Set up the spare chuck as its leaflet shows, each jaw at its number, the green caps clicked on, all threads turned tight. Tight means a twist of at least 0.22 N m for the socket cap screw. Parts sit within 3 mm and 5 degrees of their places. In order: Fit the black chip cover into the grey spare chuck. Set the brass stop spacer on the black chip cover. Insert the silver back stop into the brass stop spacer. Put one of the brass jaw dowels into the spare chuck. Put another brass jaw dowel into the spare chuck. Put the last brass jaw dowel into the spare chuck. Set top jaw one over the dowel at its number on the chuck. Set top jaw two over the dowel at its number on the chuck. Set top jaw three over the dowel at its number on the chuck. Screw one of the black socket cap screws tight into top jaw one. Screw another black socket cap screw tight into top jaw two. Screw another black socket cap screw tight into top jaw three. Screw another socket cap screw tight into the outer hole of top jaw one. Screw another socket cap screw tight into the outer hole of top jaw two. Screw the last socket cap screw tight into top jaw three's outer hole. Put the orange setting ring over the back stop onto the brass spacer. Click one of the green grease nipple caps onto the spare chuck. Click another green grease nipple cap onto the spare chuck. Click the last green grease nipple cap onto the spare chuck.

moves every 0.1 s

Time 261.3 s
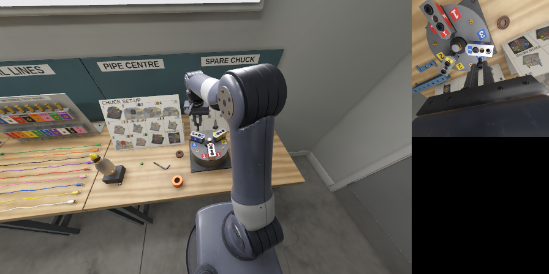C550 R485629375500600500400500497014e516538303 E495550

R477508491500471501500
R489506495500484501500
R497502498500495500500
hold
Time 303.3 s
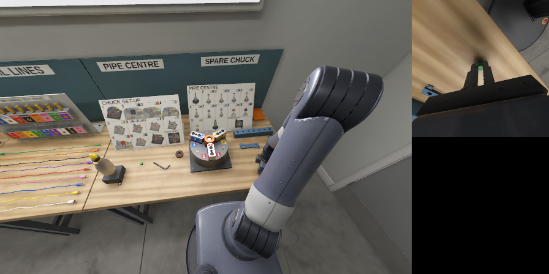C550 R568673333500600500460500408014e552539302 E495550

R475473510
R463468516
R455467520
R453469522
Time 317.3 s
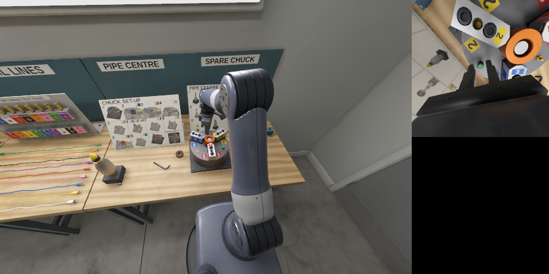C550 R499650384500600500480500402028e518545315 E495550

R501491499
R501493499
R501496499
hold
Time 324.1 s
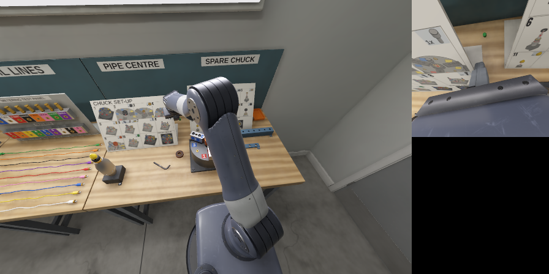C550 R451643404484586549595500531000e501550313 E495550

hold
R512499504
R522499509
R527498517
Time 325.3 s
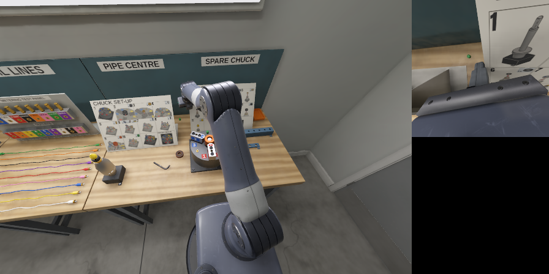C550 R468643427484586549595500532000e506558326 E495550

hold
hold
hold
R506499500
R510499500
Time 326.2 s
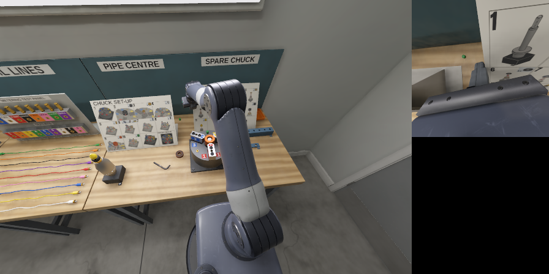C550 R473643427484586549595500532000e510557326 E495550

R507499500
hold
hold
R501499499
R500499498
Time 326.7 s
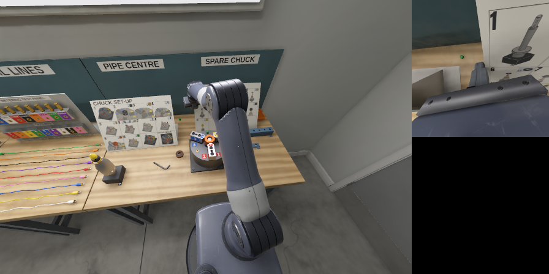C550 R475643428484586549595500532000e510557326 E495550

R491500495
R482502491500499500530
R482507485497497502500
R486511480495496505500
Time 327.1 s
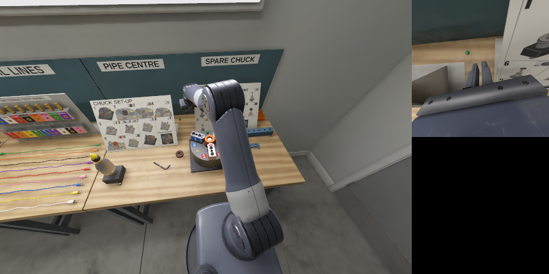C550 R468645423481587546594503534013e508557325 E495550

R489514480493495506500
R489515481493494505500
R488518485492494505500
R486519490492495505500
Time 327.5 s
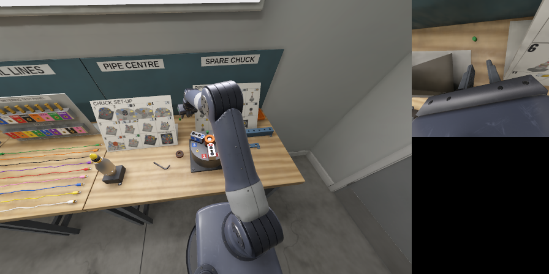C550 R463653416471589534590514541030e507558326 E495550

R487520497493495504500
R488519503494496502500
R488517510496497500500
R487516516498497499500
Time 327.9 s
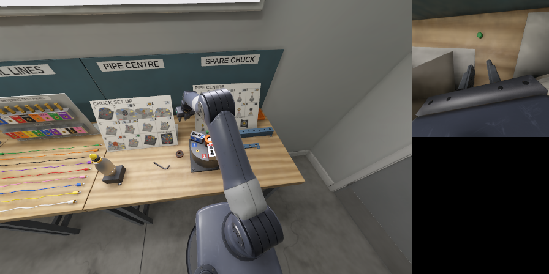C550 R457661419468591525588519544030e505567333 E495550

R488514520501497497500
R489513522503496496500
R491510522506495495500
R492509522510495495500
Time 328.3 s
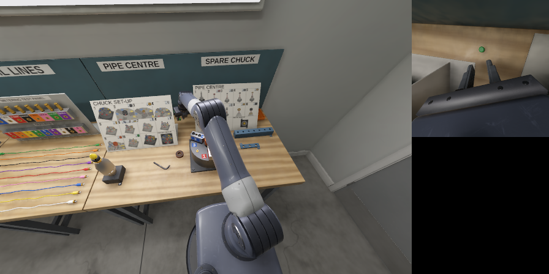C550 R452667429472592529585510551030e500580339 E495550

R493508522513495496500
R495507520513495498500
R499503512508496499500
R501500503
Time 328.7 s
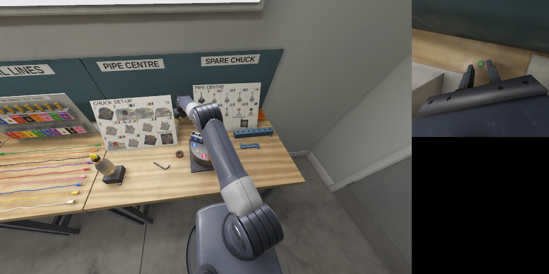C550 R450670435473588539582500557030e498586340 E495550

hold
hold
R499504502
R497510504
R497511504
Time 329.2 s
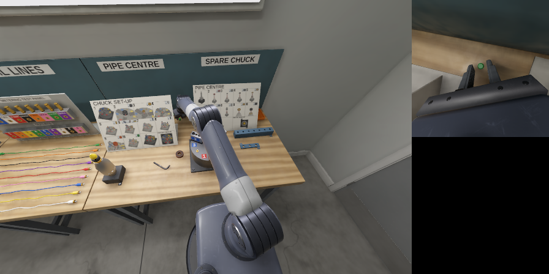C550 R449673437473588539582500557030e497589341 E495550

R498508503
R499505502
R500502501
hold
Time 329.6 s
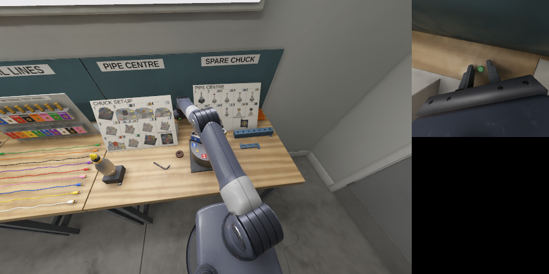C550 R448675438473588539582500557030e497592342 E495550

R501499499
R501500499501500500470
hold
hold
hold
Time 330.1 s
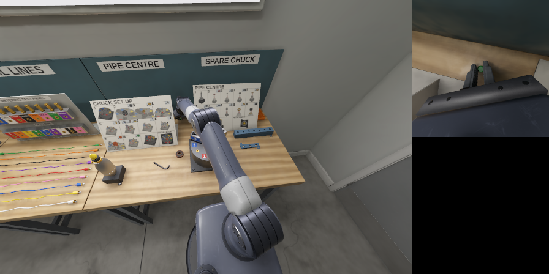C550 R448675438473587540582499557015e497592342 E495550

hold
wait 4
R501498499
hold
R501498500
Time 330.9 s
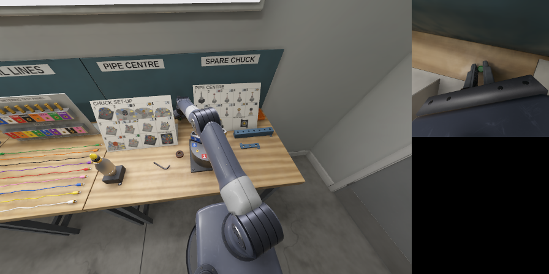C550 R448675438473587540582499557014e497592342 E495550

hold
hold
hold
R502492497
R504485493499501501500
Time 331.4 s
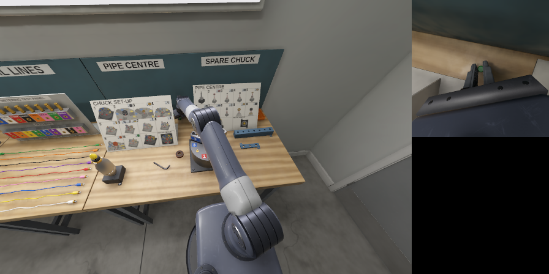C550 R449673437473587540582500557014e497591342 E495550

R508482483493504502500
R511483473487508504500
R513483470486508505500
R513483470488507505500
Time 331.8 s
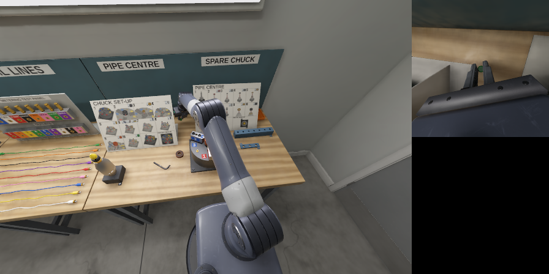C550 R453666427471591528587513547014e500580339 E495550

R515481471493505504500
R515481473497503503500
R516481477500502502500
R515482482503502501500
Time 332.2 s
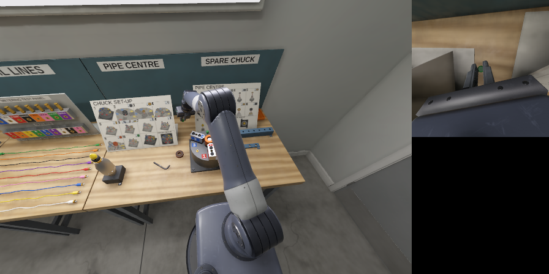C550 R459658416468591527589518542014e505566332 E495550

R514479484506501499500
R514475484508499497500
R512472477508497496500
R510472468508495495500
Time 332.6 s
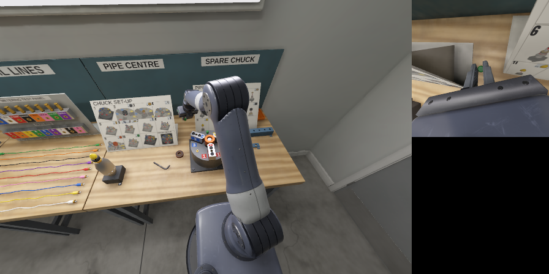C550 R464647408471589537588510546014e509553321 E495550

R510472458506494495500
R511473451504493496500
R514475444503492497500
R516479441502493498500
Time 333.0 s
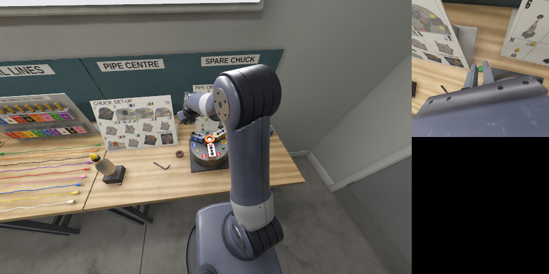C550 R469637386472587540583501556014e514538302 E495550

R519487442501495498500
R523496445500497499500
R526507447500498500500
R527515451
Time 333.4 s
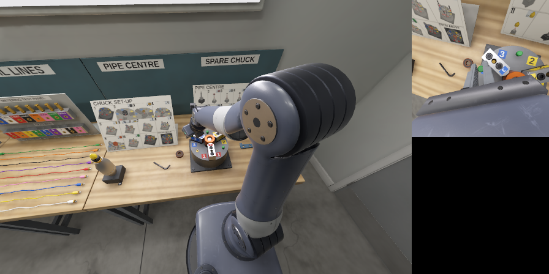C550 R479637363471587540581500559014e523530283 E495550

R523517461499499500500
R516517473
R509520486
R503521496
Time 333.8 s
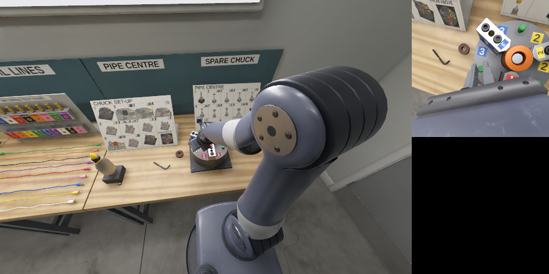C550 R485645353471587539580500560014e525529279 E495550

R501515500
hold
hold
hold
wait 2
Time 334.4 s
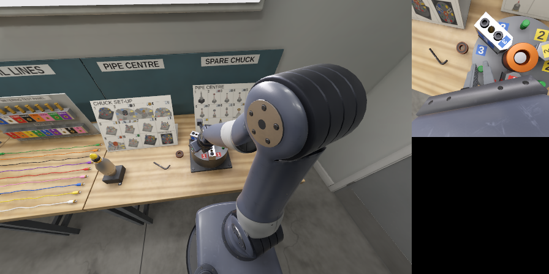C550 R485647353471588539580500560014e524530282 E495550

R499500500
hold
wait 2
R501500500
R501502499
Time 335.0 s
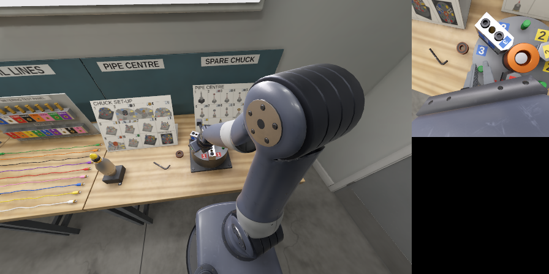C550 R485648353471587539580500560014e524530282 E495550

R501503499
R501503499
R501504499
R501505500
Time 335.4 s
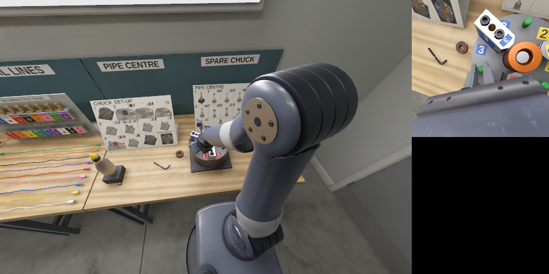C550 R485649353471587539580500560014e523530283 E495550

R500504500
hold
hold
hold
R501500499500500500514
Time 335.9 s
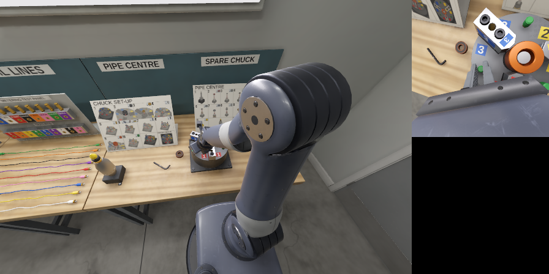C550 R485650353471587539580500560014e523531284 E495550

hold
hold
hold
R501498500
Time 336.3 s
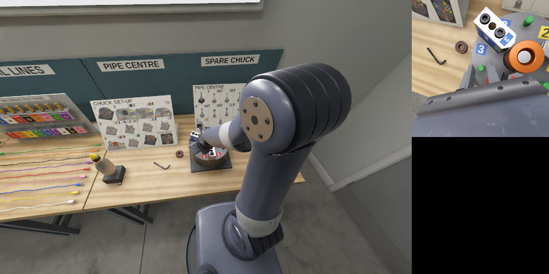C550 R485650353471587539580500560028e523531284 E495550

R500494500
R500491499498500499500
R500494499490499493500
R501498499482500486500
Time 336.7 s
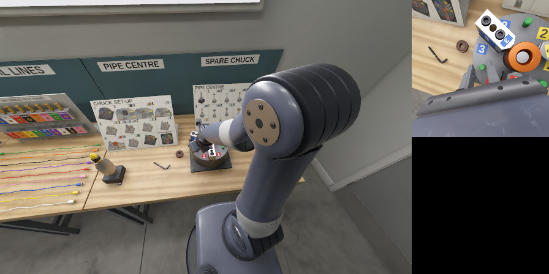C550 R484648353474591533580501560028e523530283 E495550

R503500499477500482500
R504499498474500480472
R503499498481500485500
R502499499492500494500
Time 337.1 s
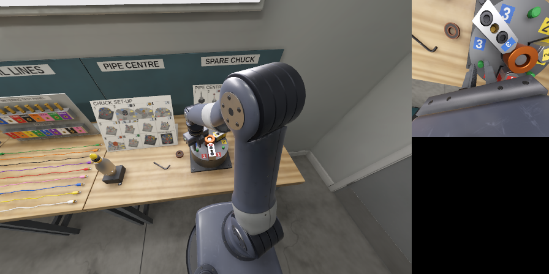C550 R485648352500600502580499560015e516534293 E495550

hold
hold
hold
hold
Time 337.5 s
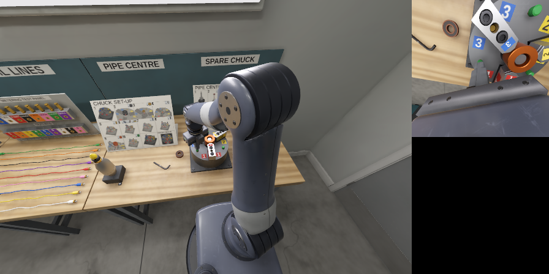C550 R486648352500600500580500560000e516535294 E495550

R501502499
R501506499
R500509499
R500509500
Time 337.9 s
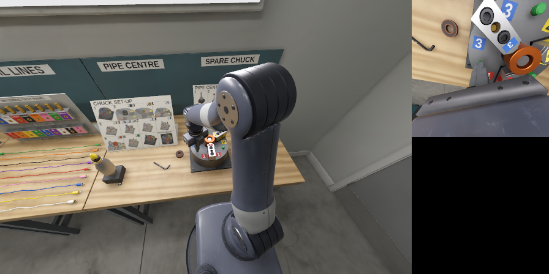C550 R485650352500600500580500560000e515535295 E495550

R501512500
R501516500
R500517500
R500517500
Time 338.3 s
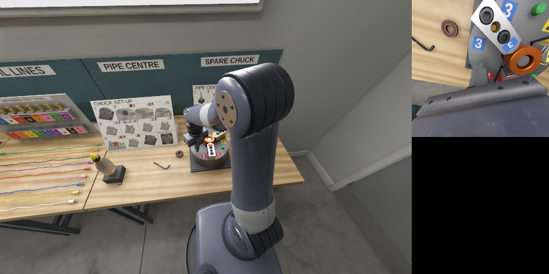C550 R485650353500600501580500560000e515535297 E495550

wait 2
R500507500
R499497499499500500540
R495488498500500500540
R489479496500500500540
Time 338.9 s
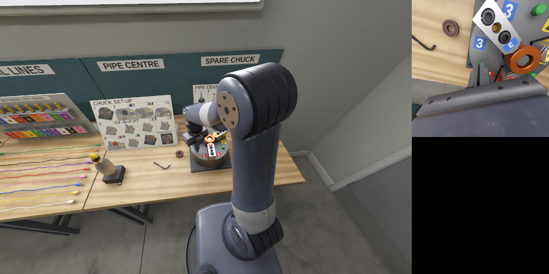C550 R484648352500600500580500560007e516535294 E495550

R481469494500500500540
R476459495500500501540
R483455499500500501540
R497456505500500500536
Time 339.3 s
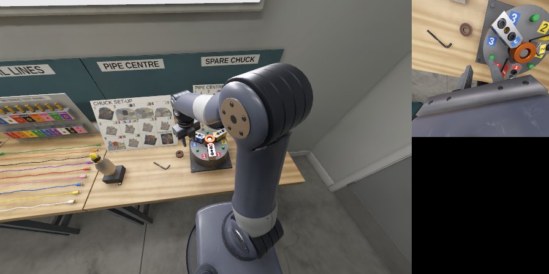C550 R476632350500600500580500560043e517532288 E495550

R517460514
R534466521
R544475524
R545483523
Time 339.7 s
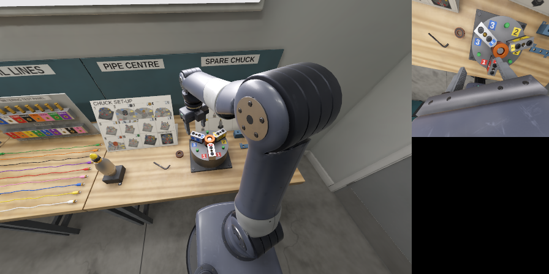C550 R488617358500600500580500560070e522531286 E495550

R536492518
R526497512
R514500505
R505500501
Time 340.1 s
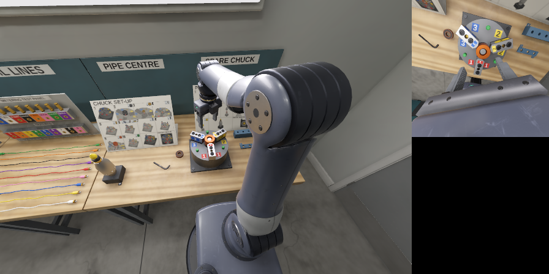C550 R499615364500600500580500560070e525531287 E495550

hold
hold
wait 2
R501501499
hold
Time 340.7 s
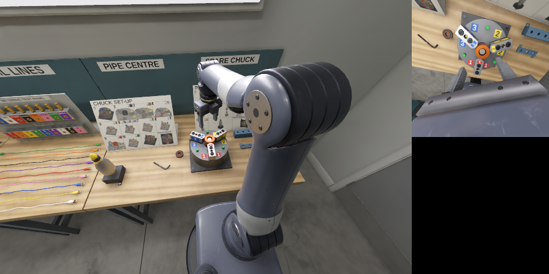C550 R500615364500600500580500560070e525531287 E495550

hold
hold
hold
hold
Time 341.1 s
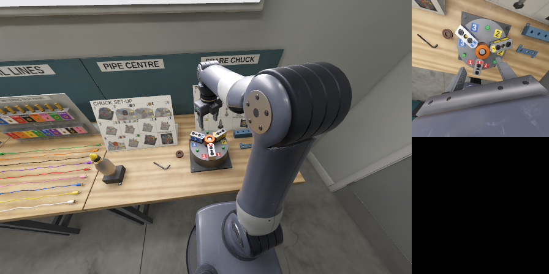C550 R500615364500600500580500560070e525531287 E495550

hold
hold
hold
hold
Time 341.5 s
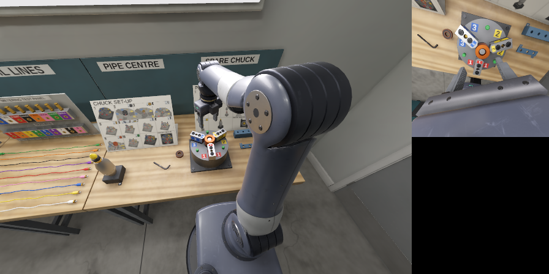C550 R500615364500600500580500560070e525531287 E495550

done
